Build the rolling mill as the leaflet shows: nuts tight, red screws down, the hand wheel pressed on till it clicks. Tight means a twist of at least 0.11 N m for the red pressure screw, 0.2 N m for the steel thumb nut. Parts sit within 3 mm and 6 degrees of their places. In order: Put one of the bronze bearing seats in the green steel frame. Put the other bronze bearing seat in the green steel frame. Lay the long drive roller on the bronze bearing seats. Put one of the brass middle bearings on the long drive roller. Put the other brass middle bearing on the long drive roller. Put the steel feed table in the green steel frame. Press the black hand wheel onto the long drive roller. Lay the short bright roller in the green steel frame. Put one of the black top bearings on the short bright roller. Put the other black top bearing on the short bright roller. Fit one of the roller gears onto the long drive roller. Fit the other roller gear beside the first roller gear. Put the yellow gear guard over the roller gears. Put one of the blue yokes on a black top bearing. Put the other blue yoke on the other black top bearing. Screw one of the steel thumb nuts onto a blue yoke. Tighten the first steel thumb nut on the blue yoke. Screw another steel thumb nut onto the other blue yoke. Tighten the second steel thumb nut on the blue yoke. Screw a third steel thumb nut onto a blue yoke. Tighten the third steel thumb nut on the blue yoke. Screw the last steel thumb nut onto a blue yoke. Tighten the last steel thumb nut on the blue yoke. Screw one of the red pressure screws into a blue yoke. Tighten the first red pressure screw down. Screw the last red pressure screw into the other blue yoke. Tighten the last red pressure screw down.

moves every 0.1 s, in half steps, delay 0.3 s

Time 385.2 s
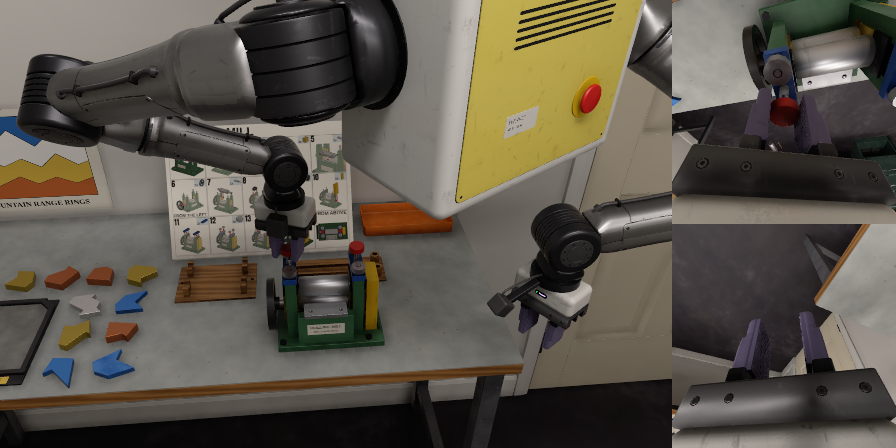C535 R578663408500600499437501578032e657598419 L478660455500600500591500460026e412574429

L501500503501520503500
hold
hold
L501500503501500498514
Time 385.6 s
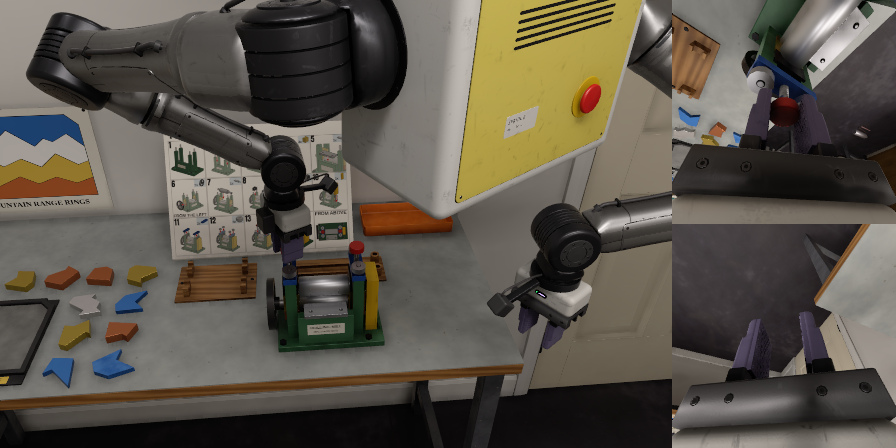C535 R578663408500600499437501578032e657598419 L478660455500600499549500413026e415565438

L501500503501500498509
hold
hold
L501500498500492500500
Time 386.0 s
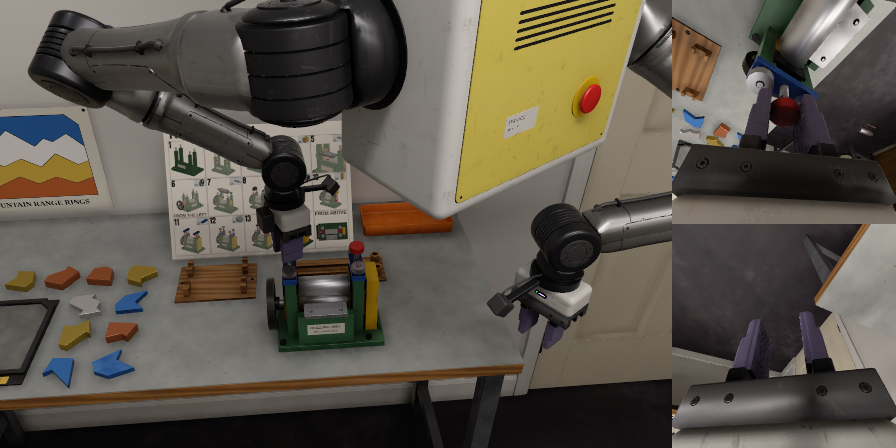C535 R578663408500600499437501578032e657598419 L478660455500600499548500412026e415565438

L501500498500456500500
L500500500500418500500
L500500500500400500500
L500500500502398501500
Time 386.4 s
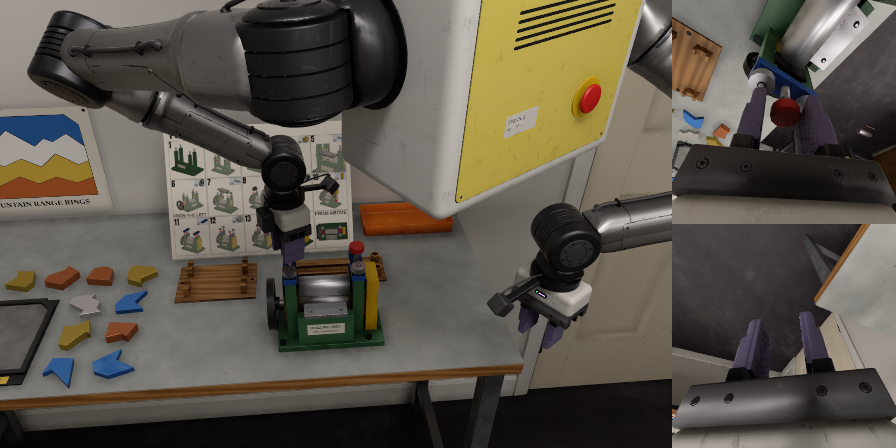C535 R578663408500600499437501578032e657598419 L478660455500600500550500413035e415565438

L500502500502398501500
L500502500500398500500
L500500500500396500500
L500500500500398500500
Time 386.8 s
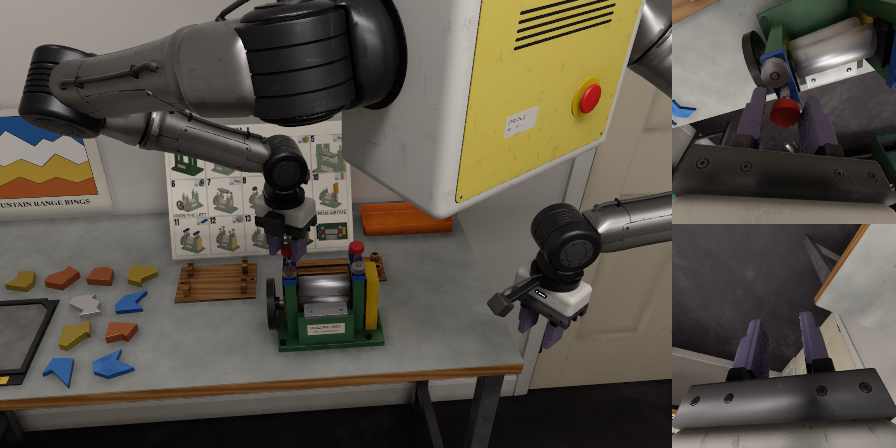C535 R578663408500600499437501578032e657598419 L478660455500600500594500465035e412574429

L501500498500398500500
L500500500502398501500
L500502500502398501500
L500502500500398500500
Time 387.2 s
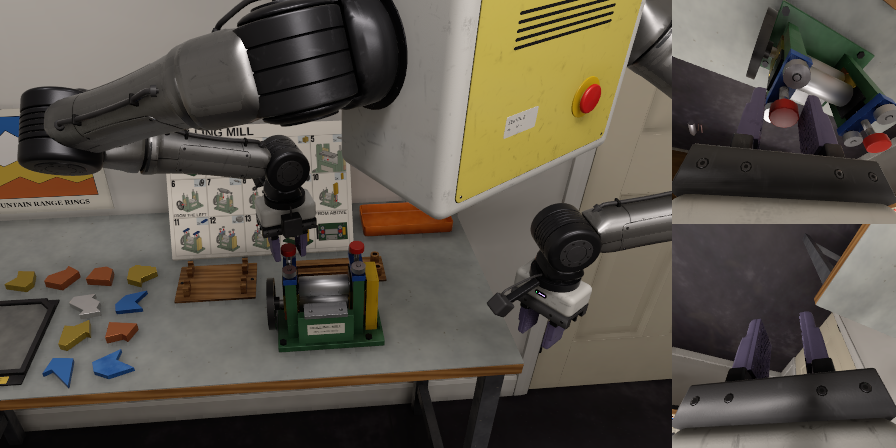C535 R578663408500600499437501578032e657598419 L478660455500600500594500533035e411584420

L500500500500398500500
L500500500500398500500
L500500500500398500500
L500500500502398501500
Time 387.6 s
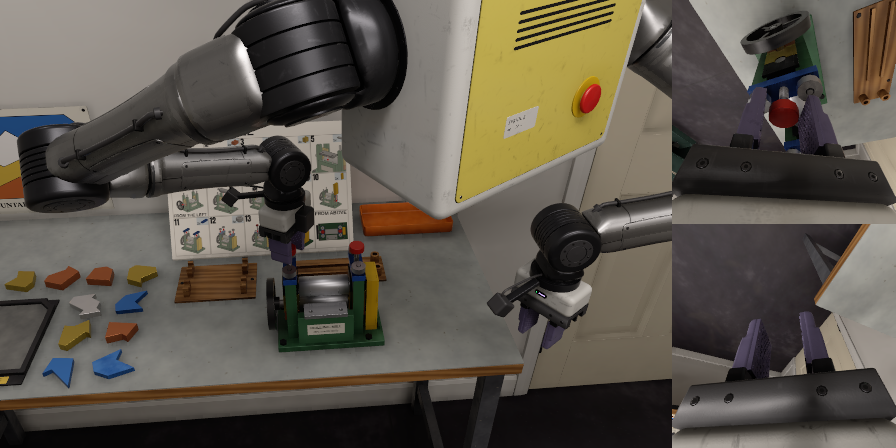C535 R578663408500600499437501578032e657598419 L478660455499600500543500590035e413593412

L500500500502398501500
L501502498500398500500e518532473
L500502500500398500500
L501500503502398501500
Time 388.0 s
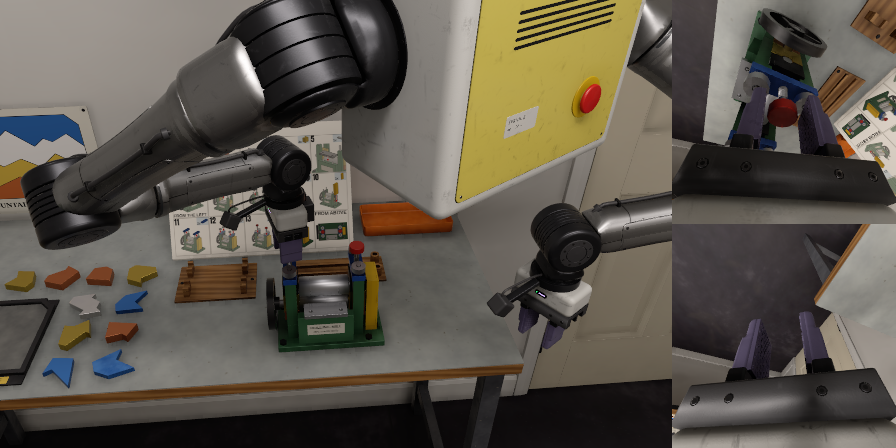C535 R578663408500600499437501578032e657598419 L478660455500600499467500594035e416601404

L502500501500398500500
L500500500500398500500
L500500500502398501500
L501500498502398501500e529530473
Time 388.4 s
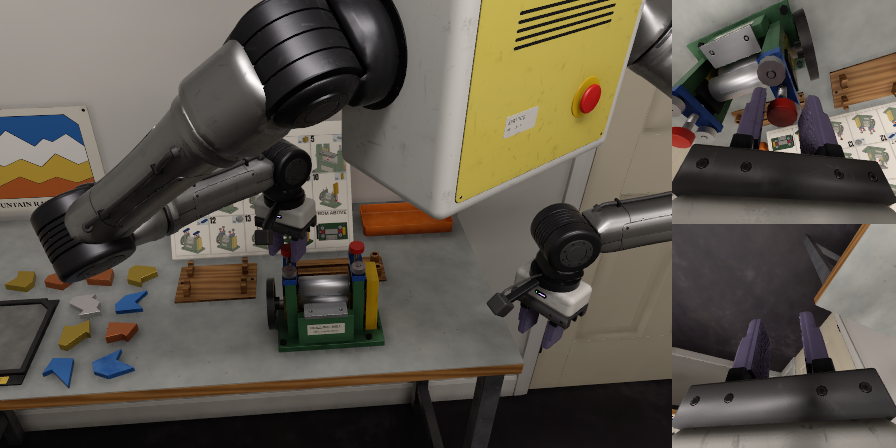C535 R578663408500600499437501578032e657598419 L478660455499600500406500534035e421609398

L501500498500398500500
L499500502500398500500
L502502501500398500500
L500502500502398501500
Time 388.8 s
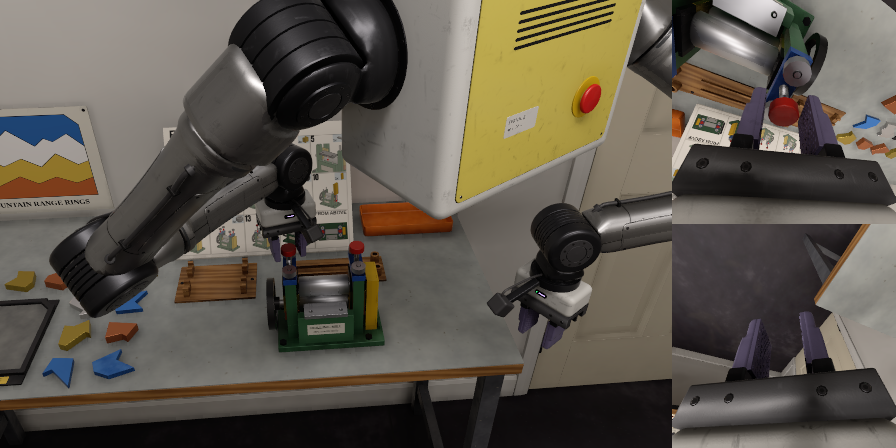C535 R578663408500600499437501578032e657598419 L478660455499600500406499467035e427617392

L500500500502398501500e544532477
L500500500500398500500
L500500500500398500500
L501500498502406501500
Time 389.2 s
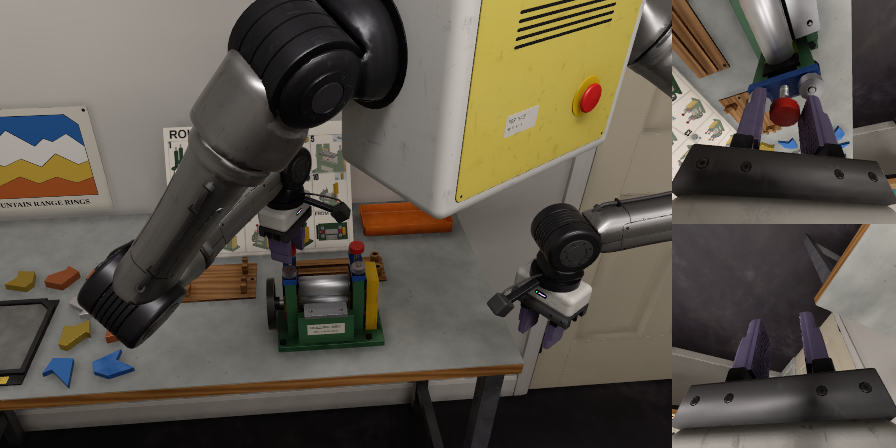C535 R578663408500600499437501578032e657598419 L478660455500600500466500406035e437625386

L500500500502442501500
L500500500500480500500
hold
hold
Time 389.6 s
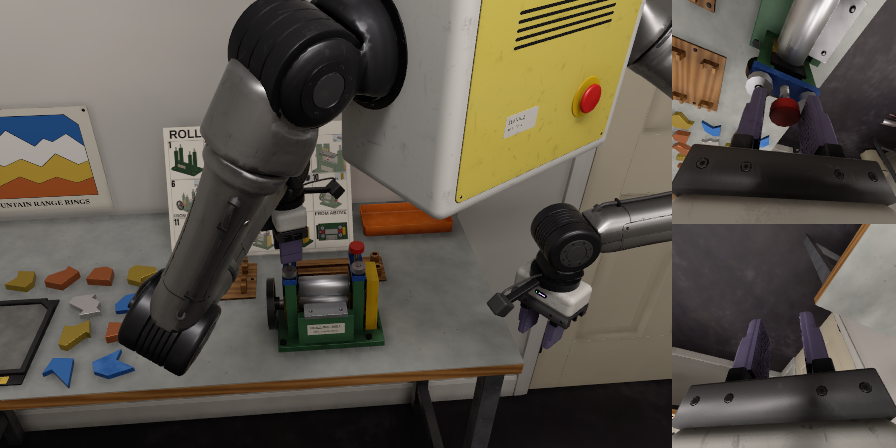C535 R578663408500600499437501578032e657598419 L478660455500600500533500405035e449632381

hold
hold
L499500502500500500465
hold
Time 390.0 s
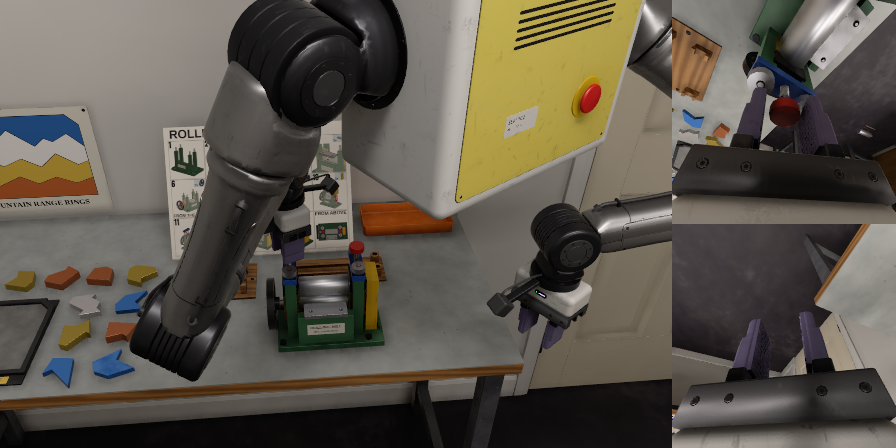C535 R578663408500600499437501578032e657598419 L479660455500600500548500412035e451633381

L500500500
hold
hold
hold
L499500502502524501500e478490506
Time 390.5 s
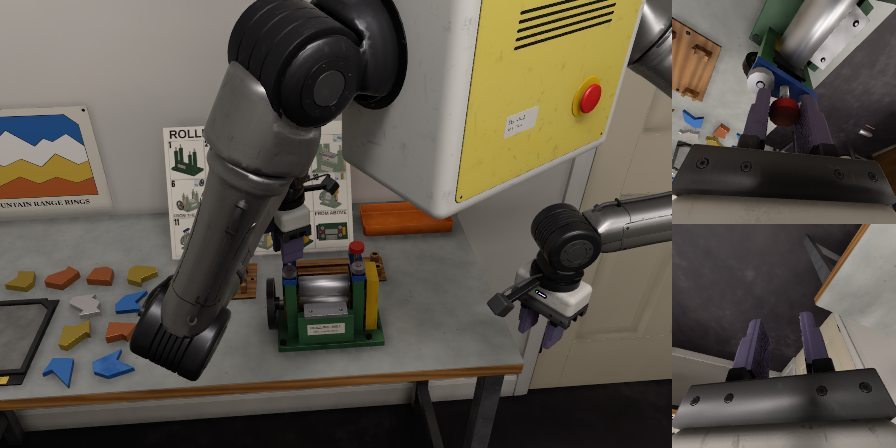C535 R578663408500600499437501578032e657598419 L478660455500600500548500412028e451633381

L499500502502566501500
L499500502500594500500
L499500502500602500500e439464525
L499500502500602500500
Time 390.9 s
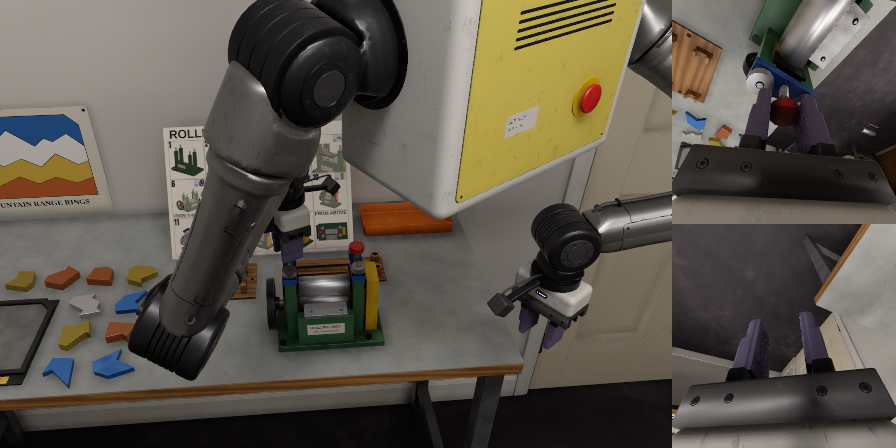C535 R578663408500600499437501578032e657598419 L479660455500600500542500409026e449632381

L499500502500602500500
L500500500502604501500
L500500500502604501500e455460529
L500500500499604502500
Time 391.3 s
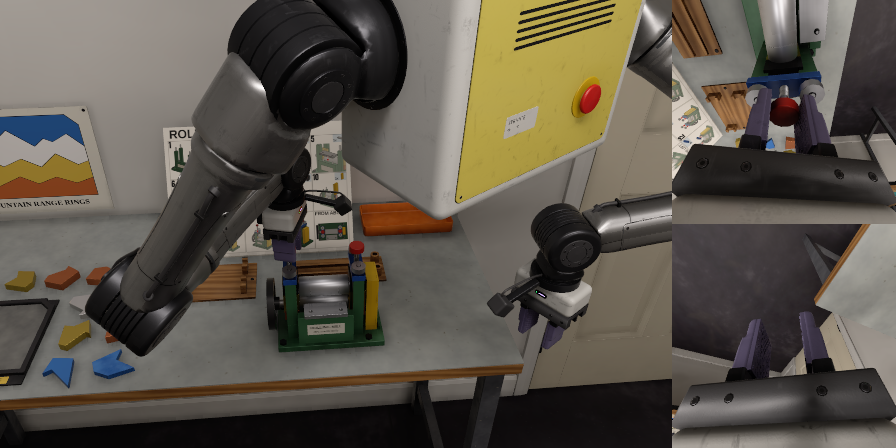C535 R578663408500600499437500578032e657598419 L478660455500600500470500405026e437625386

L500500500499602502500
L500500500500602500500
L500500500499602502500
L498500499499602502500
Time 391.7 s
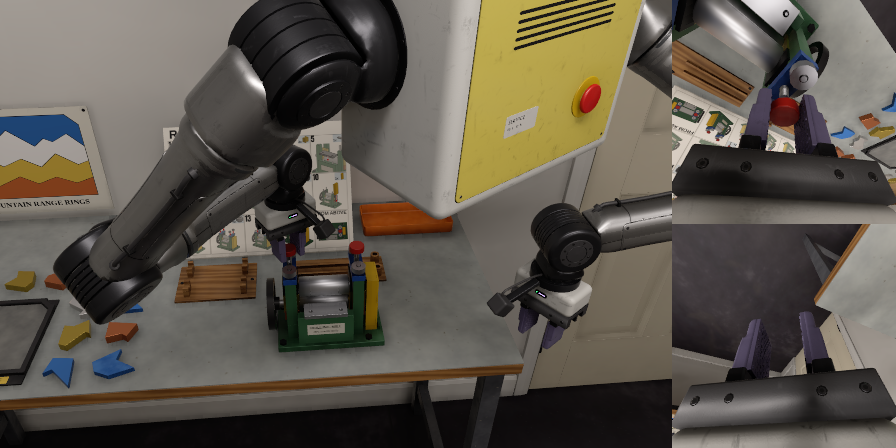C535 R578663408500600499437500578032e657598419 L479660455500600500416500446026e427617392

L498500499500602500500
L498500499499602502500e475462532
L498500499499602502500
L497500501499602502500
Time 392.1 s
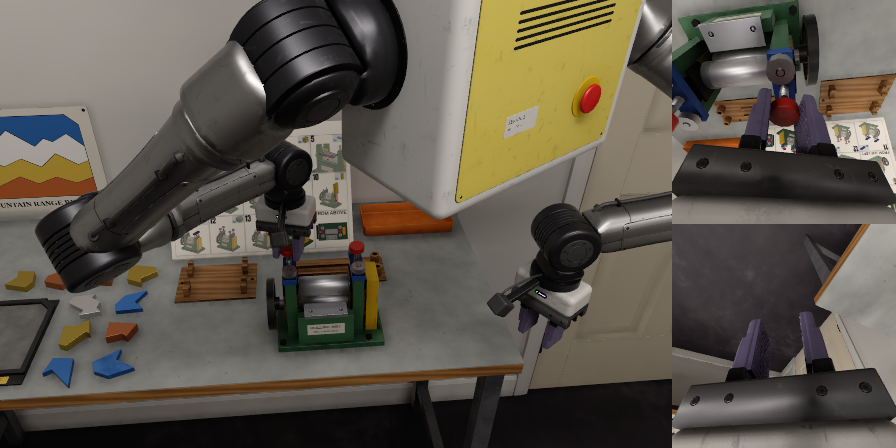C535 R578663408500600499437500578032e657598419 L479660455500600500405500531026e421609398

L497500501500602500500
L497500501500602500500
L497500501499602502500
L497500501501602503500e487460539
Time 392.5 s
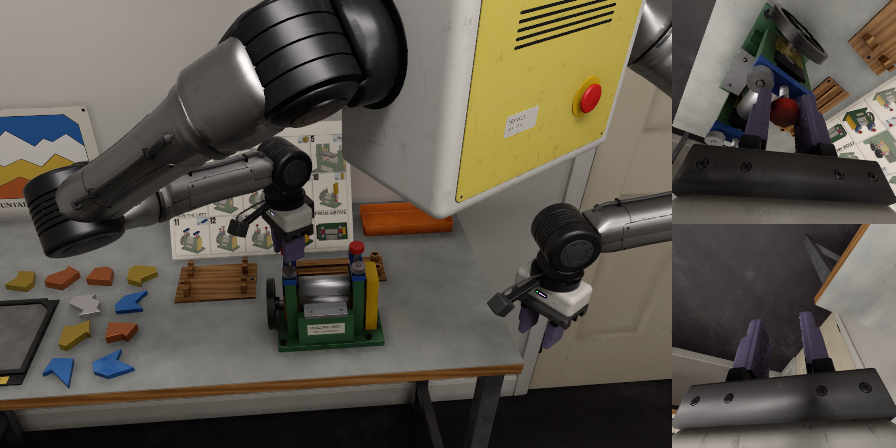C535 R578663408500600499437501578032e657598419 L479661455500600500455500589026e416601404

L497500501502602501500
L497500501500604500500
L499500502499604502500
L499500502499602502500
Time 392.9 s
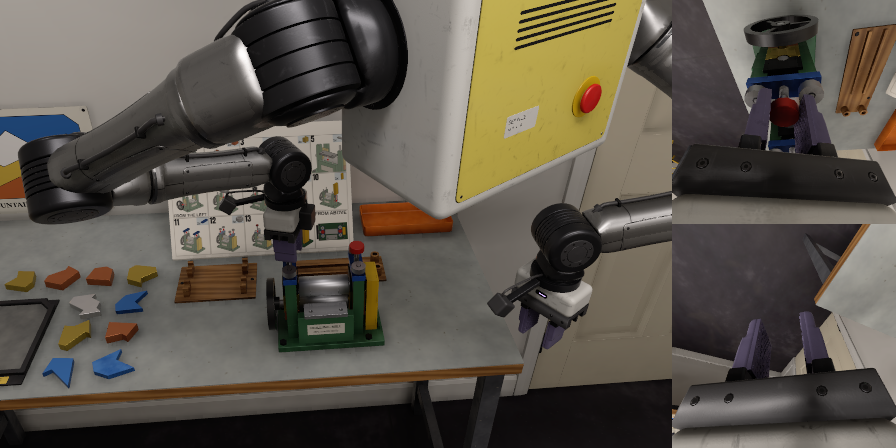C535 R578664408500600499437501578032e657598419 L479661455500600500531500595026e413593411

L499500502500602500500
L499500502502604501500
L499500502502602501500
L499500502500602500500
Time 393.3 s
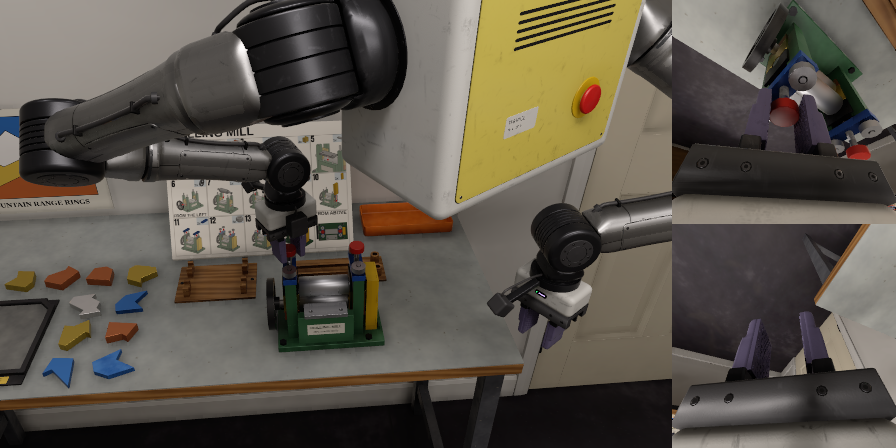C535 R578663408500600499437501578032e657598419 L479661455500600500584500554026e412585419

L499500502500604500500
L499500502500604500500
L501500503499602502500
L499500502499578502500
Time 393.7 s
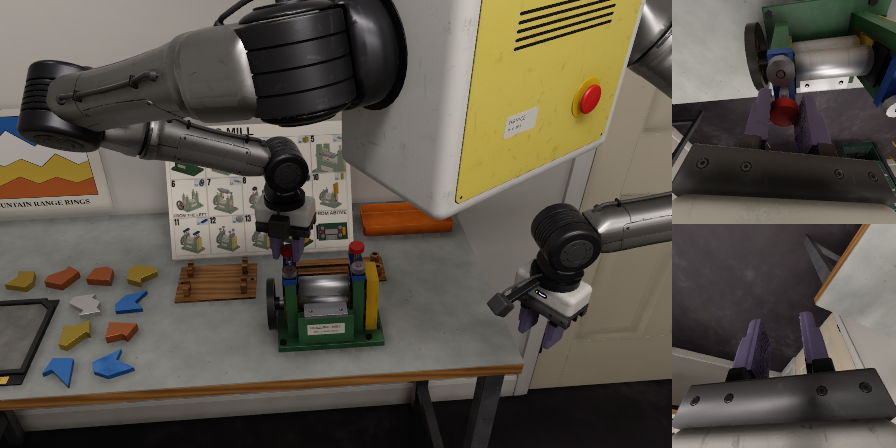C535 R578663408500600499437501578032e657598419 L478661455500600500595500469026e412576428

L499500502500538500500
hold
hold
L501500503502498501515
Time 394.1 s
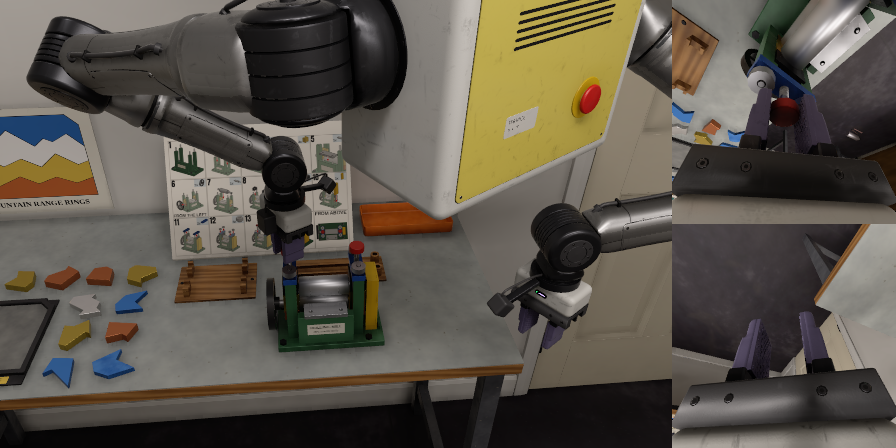C535 R578663408500600499437501578032e657598419 L478661455500600499556500417026e415566438

L501500503502498501509
L501500503500500500500
hold
hold
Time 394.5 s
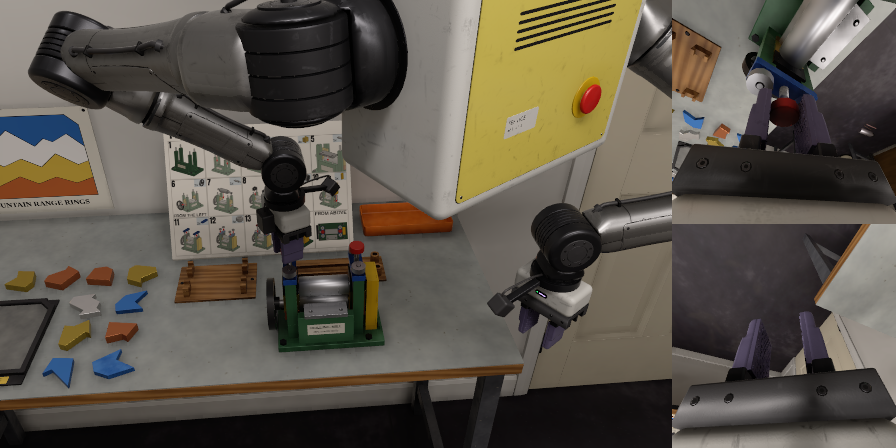C535 R578663408500600499437501578032e657598419 L478661455500600500548500412026e415566438

L501500498
L501500498500492500500
L500500500500456500500
L500500500500418500500
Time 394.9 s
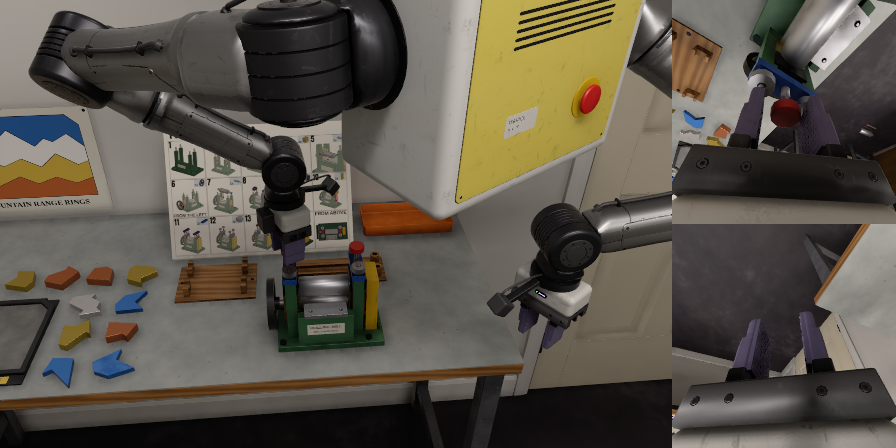C535 R578663408500600499437501578032e657598419 L478661456500600500548500412038e415565438

L501500498500400500500
L500500500502398501500
L500500500502398501500
L500502500500398500500
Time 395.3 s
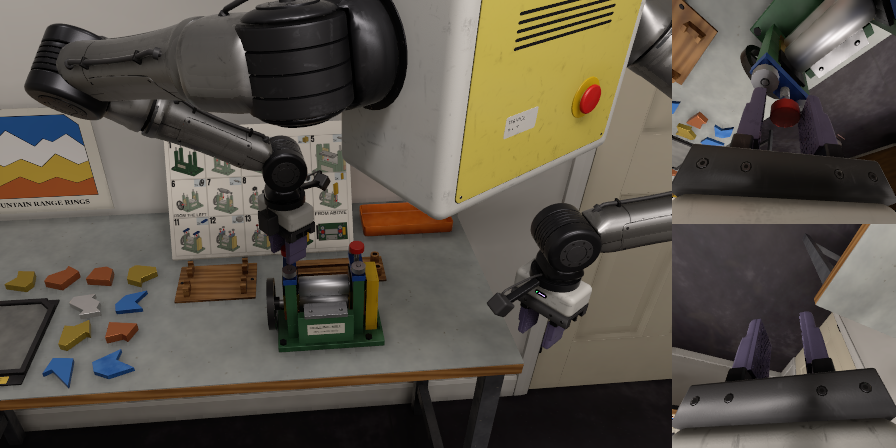C535 R578663408500600499437501578032e657598419 L478661455500600500573500432035e414570434

L500502500500398500500
L500500500502398501500
L500500500502398501500
L500500500500398500500
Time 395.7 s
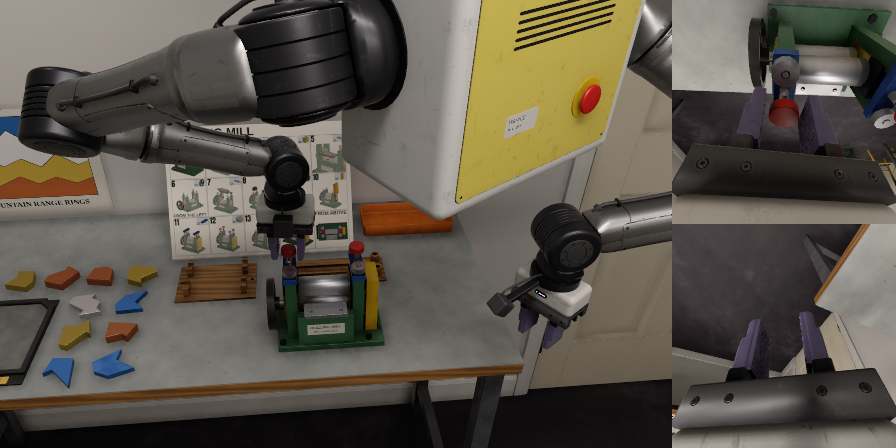C535 R578663408500600499437501578032e657598419 L478661455500600500600500504035e412580424

L500500500500398500500
L500502500502398501500
L500502500502398501500
L500500500500398500500
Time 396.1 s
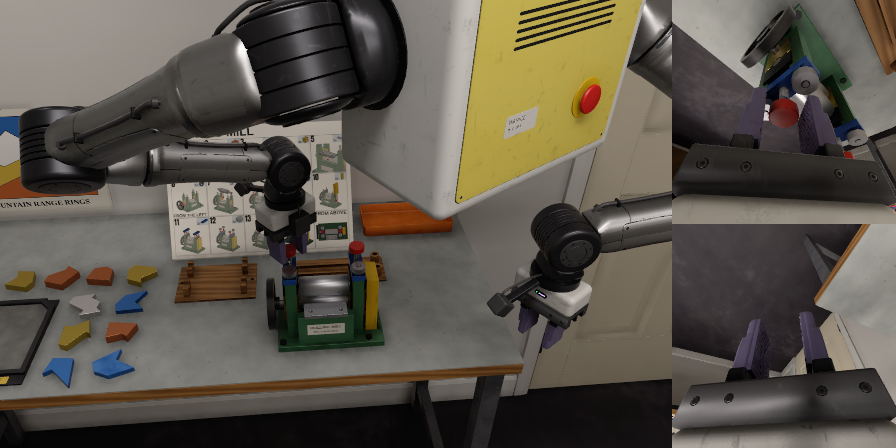C535 R578663408500600499437501578032e657598419 L478661455499600500575501567035e412589416

L500500500500398500500
L500500500502398501500
L500500500502398501500e516530472
L500500500500398500500
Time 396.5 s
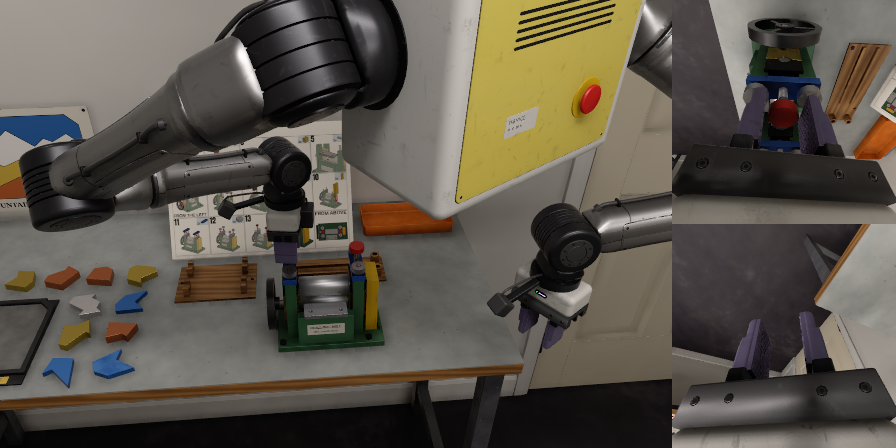C535 R578663408500600499437501578032e657598419 L478661455499600500506500600035e414598408

L500500500500398500500
L501502498500398500500
L502502501502398501500
L501500503502398501500
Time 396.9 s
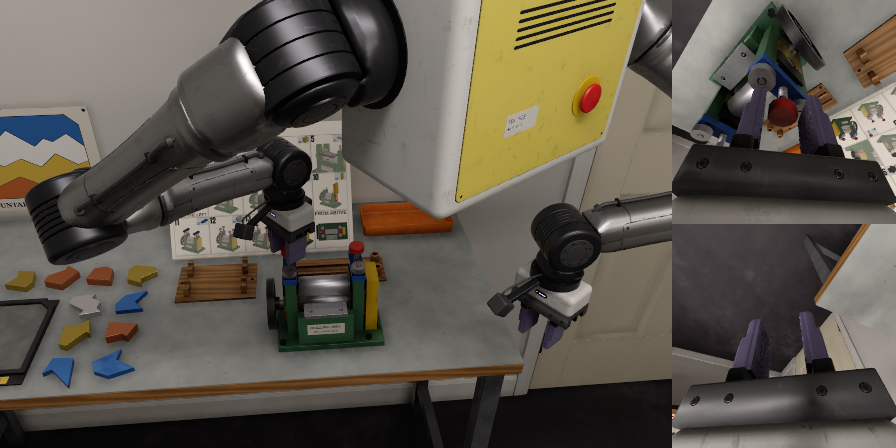C535 R578663408500600499437501578032e657598419 L478661455499600500433500575035e418605402

L500500500501398498500e527532474
L501500498500398500500
L500500500500398500500
L502500501502398501500
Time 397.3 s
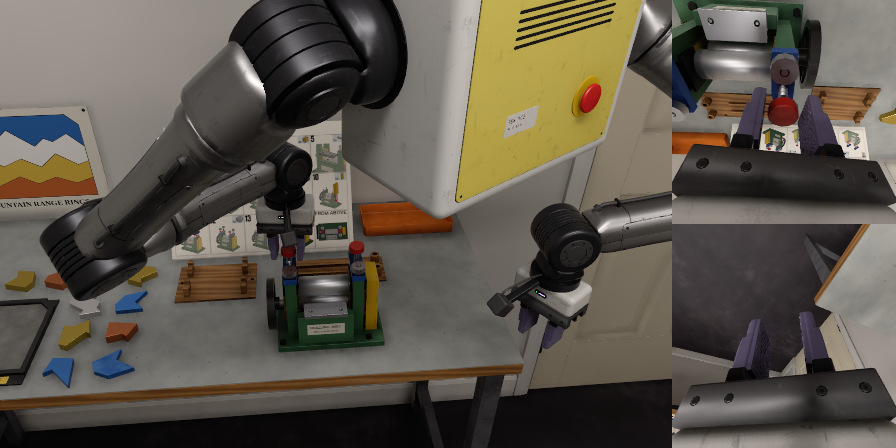C535 R578663408500600499437501578032e657598419 L478661455499600500400499506035e424613395

L500500500502398501500e540532475
L500500500500398500500
L498502499500396500500
L501502498500398500500
